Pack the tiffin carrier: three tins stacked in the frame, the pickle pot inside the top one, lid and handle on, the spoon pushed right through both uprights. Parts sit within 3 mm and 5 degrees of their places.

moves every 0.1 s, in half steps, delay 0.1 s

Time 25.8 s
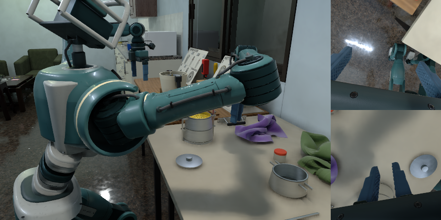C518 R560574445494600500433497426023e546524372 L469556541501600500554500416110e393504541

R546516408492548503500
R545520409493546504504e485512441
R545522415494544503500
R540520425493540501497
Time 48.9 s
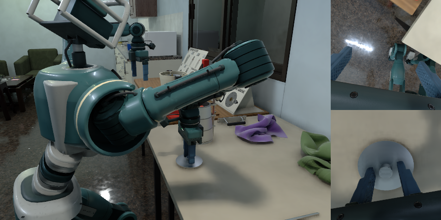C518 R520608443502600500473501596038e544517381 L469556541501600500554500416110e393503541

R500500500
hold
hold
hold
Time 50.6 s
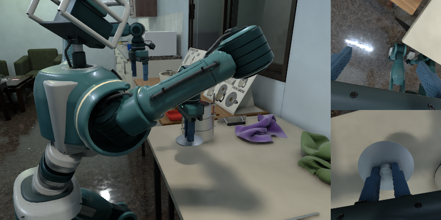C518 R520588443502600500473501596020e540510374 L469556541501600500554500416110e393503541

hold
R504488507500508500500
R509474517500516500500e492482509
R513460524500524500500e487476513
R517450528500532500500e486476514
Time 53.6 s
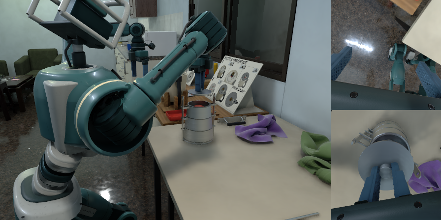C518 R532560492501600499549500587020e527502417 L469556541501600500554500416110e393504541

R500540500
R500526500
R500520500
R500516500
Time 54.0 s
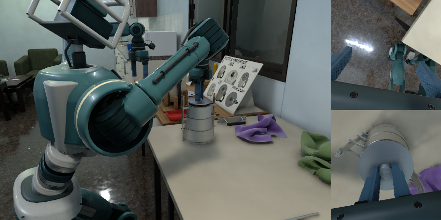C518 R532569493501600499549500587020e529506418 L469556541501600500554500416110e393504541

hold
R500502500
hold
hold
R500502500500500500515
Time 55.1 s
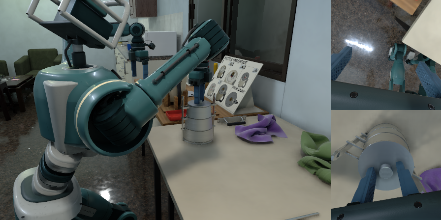C518 R532571493501600500549500587035e529506418 L469556541501600500554500416110e393504541

R500472500
R500452500
R500442500e482476499
R499450501
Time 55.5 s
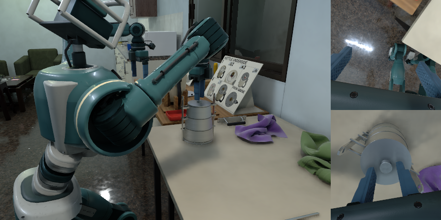C518 R533567493501600499549500587035e528505418 L469556541501600500554500416110e393504541

R500466500
R500484500
R500494500
hold
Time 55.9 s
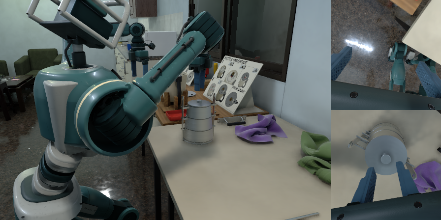C518 R532557493501600499549500587035e525501418 L469556541501600500554500416110e393503541

hold
hold
B501505500
B504513499
B506520499
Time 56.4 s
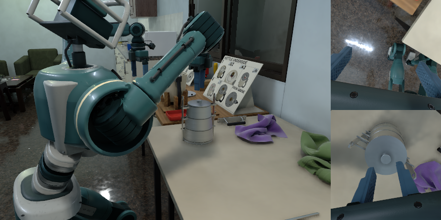C518 R532557493501600500549500587035e525501418 L469555541501600500554500416110e393503542

B508526500
B509529500
B510529499
B509526499
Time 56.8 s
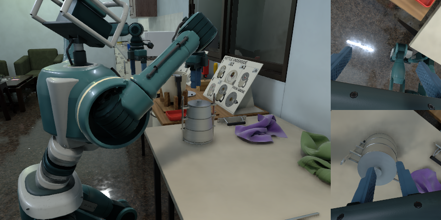C518 R529557504501600499549500587035e522501429 L466555552501600500553500415110e390503553

B506520499
B504512500
hold
hold
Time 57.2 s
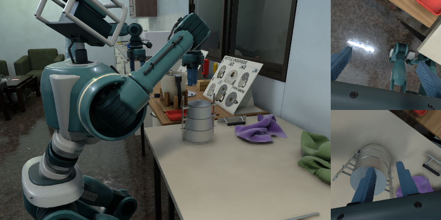C518 R527557514501600499550500587035e520501438 L464556562501600500553500415110e388504562

B500500500
B500502500
B501504500
B501505500
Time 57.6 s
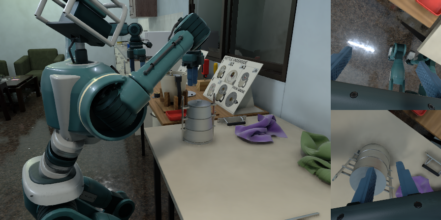C518 R527557514501600499549500587035e520501438 L464556562501600500553500415110e388503562

B502505499
B502506499
B502506500
B502507500
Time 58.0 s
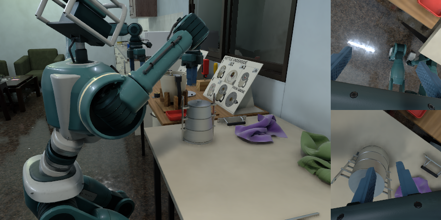C518 R527557516501600499550500587035e519501441 L464556564501600500553500415110e388503565

B503508500
B503508500
B503508500
B503509500
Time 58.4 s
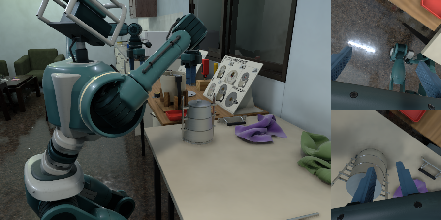C518 R526557519501600499550500587035e518501444 L463556568501600500553500415110e387503568

B503510500
B503510500
B503510499
B503510499
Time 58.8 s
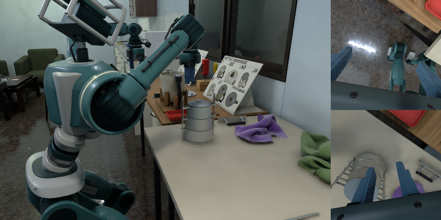C518 R525557524501600499550500587035e517501448 L462556572501600500553500415110e386503573

B503510500
B503510500
B503510500
B503510500
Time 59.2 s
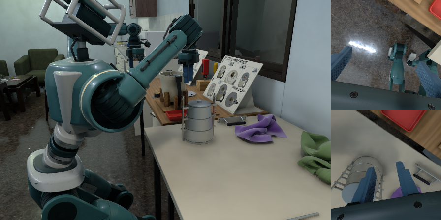C518 R524557528501600499550500587035e516501453 L461556576501600500553500415110e385503577

B503509500
B503509499
B503509499
B503508500
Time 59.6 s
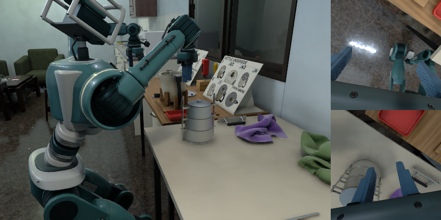C518 R523557532501600499550500587035e515501457 L460556581501600500553500415110e384503581

B503508500
B502507500
B502507500
B502506500
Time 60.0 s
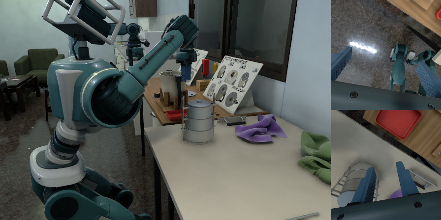C518 R522557536501600499550500587035e514501460 L459556584501600500553500415110e383503585

B502505500
B501504500
B501503500
B501503500
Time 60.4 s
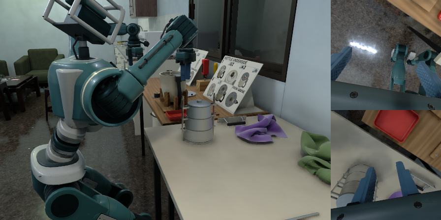C518 R521557538501600499550500587035e514501463 L459556586501600500553500415110e383504587

hold
hold
hold
hold
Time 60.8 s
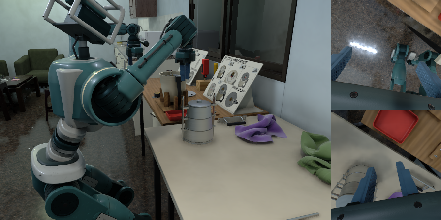C518 R521557539501600499550500587035e513501464 L458556587501600500553500415110e382504588

hold
hold
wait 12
R511506497501504501503
R525514494504510504513
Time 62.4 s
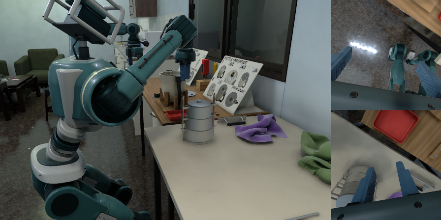C518 R521557539501600500550500587035e513501464 L458556587501600500553500415110e382503588

R548526488509518506500
R565538483511524508515
R579544480513528510500
R586546478514530511515
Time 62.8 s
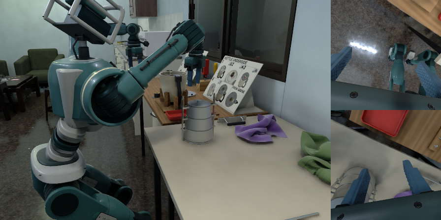C518 R533564536496600507563497578060e519505459 L458556587501600500553500415110e382504588

R589548478514532511500
R588548480516532510515
R588546480516532510500
R588546477514532511515
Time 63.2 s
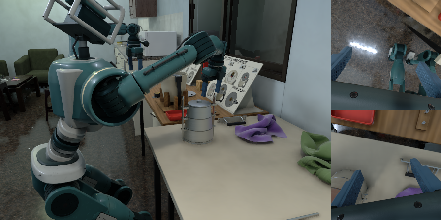C518 R553574532491598520580495560084e528514452 L458556587501600500553500415110e382504588

R589546478514532511500
R588546480516532510514
R583544481514530508500
R578540481511526508505
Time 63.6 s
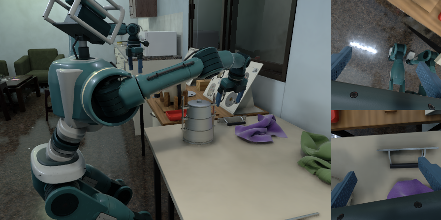C518 R572584527489594533592498538107e533525448 L458556587501600500553500415110e382504588

R558530487510520507500
R537518491506514503500
R517508497503508500500
hold
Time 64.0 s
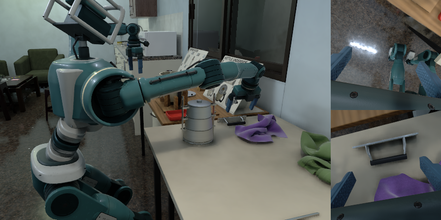C518 R583590524489591540597500525110e535534449 L458556587501600500553500415110e382504588

hold
hold
R500510506
R499522513
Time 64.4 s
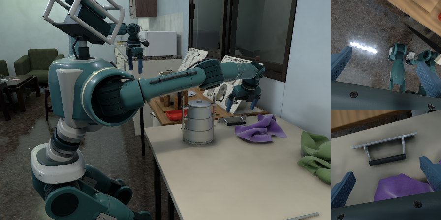C518 R583590524490591541597500525110e535535449 L458556587501600500553500415110e382503588

R495538523
R495546525
R496548521
R496542516
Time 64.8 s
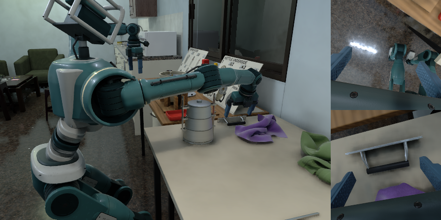C518 R582599529489591540597500525110e535539453 L458556587501600500553500415110e382503588

R497536509
R500532503
R500528500
R500522500
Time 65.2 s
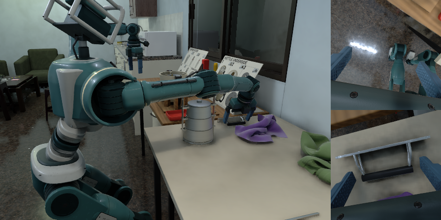C518 R582607531490591541597500525110e534544456 L458556587501600500553500415110e382503588

R500512500
hold
hold
R501500499500500500460
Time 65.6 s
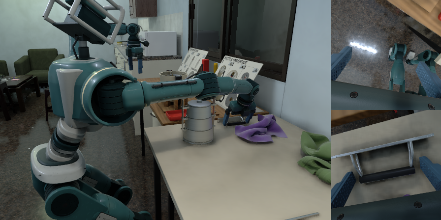C518 R582609531490591541597500525110e534546457 L458556587501600500553500415110e382503588

R501500499500500500460
R500500500500500500460
R499500501500500500460
R500500500500500500490
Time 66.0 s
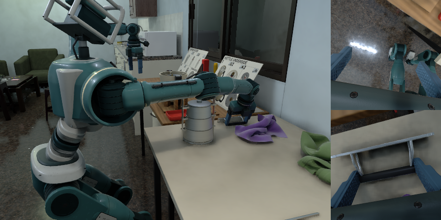C518 R582609531490591541597500525090e534546456 L458556587501600500553500415110e382503588

R500500500500500500490
R500498500500500500490
R500488500
R500474500
R500456500
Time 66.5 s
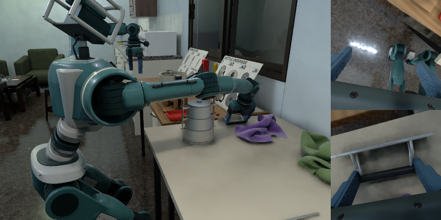C518 R582607531490591541597500525089e534546456 L458556587501600500553500415110e382504588

R500440500
R500434500
R500438500
R500454500
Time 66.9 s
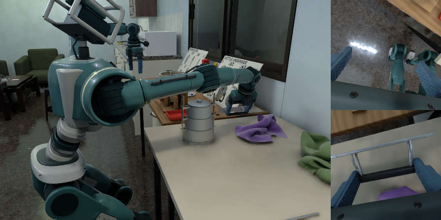C518 R582595531490591540597500525089e534539455 L458556587501600500553500415110e382503588

R499470501
R499486501
R500496500
hold
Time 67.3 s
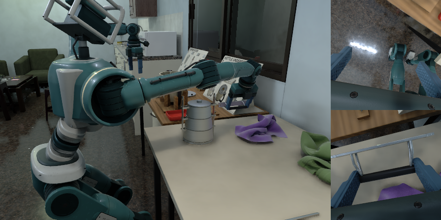C518 R582589531490591540597500525089e534536456 L458556587501600500553500415110e382503588

hold
R503492486
R504484467
R505472443e509466439
R507462425e508460424
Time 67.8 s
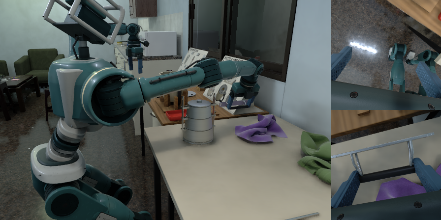C518 R583587526490591540597500525089e535534452 L458556587501600500553500415110e382503588

R505454412e504462414
R502454412500498500500e498466417
R497458426503486491500
R491464443506474483500
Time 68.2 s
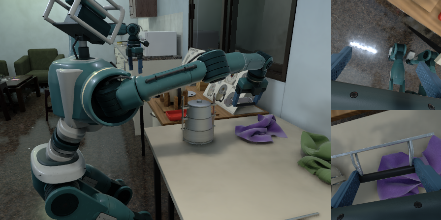C518 R584577507491591541596498527089e536526433 L458556587501600500553500415110e382504588

R491472458507462476500
R491478469510454470500
R490480476510452467500
R488480475510452467500
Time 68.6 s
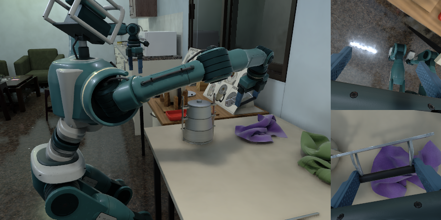C518 R582571498496589545581477553089e534523419 L458556587501600500553500415110e382504588

R486478475510450467500
R484478476510450467500
R483480478510452467500
R481480479510452467500
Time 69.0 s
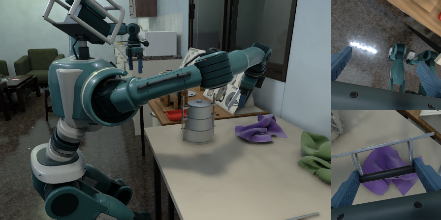C518 R579566493500586550548456576089e531524408 L458556587501600500553500415110e382503588

R480478480510450467500
R479478482510450467500
R479480482510452467500e484510462
R477480483511452466500e484508465
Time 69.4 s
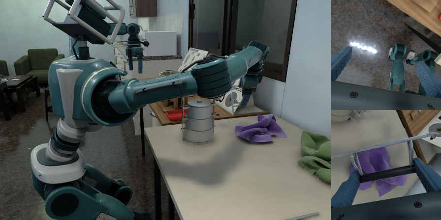C518 R575562488502582557504443582089e529527398 L458556587501600500553500415110e382503588

R473480485511450466500
R472480486510450467500
R470482487508452469500
R469482489510452467500
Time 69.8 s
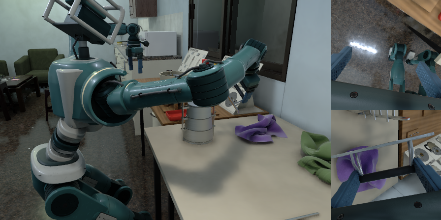C518 R569557485499577563460442571089e525530391 L458556587501600500553500415110e382504588

R469482489510450467500
R467482490510450467500
R467482490510450467500
R466482492510450467500
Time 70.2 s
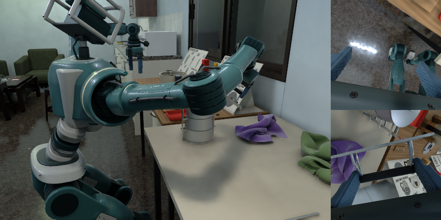C518 R562554483494573568424453544089e523533386 L458556587501600500553500415110e382504588

R466482492510452467500
R465482490510452467500
R465482490510450467500
R466484489510450467500
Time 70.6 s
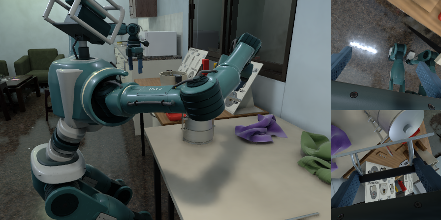C518 R554550480486571569404473508089e522535383 L458556587501600500553500415110e382504588

R467484490510454470500e494496494
R472486492508458472500
R479488493507468479500
R487494496504480487500
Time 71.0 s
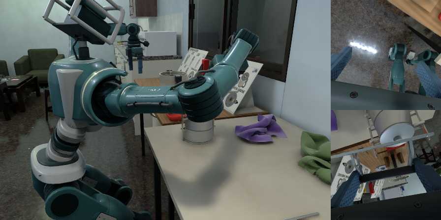C518 R547546478479571568404496474089e521535382 L458556587501600500553500415110e382504588

R493498499
R497498500500498497500
hold
hold
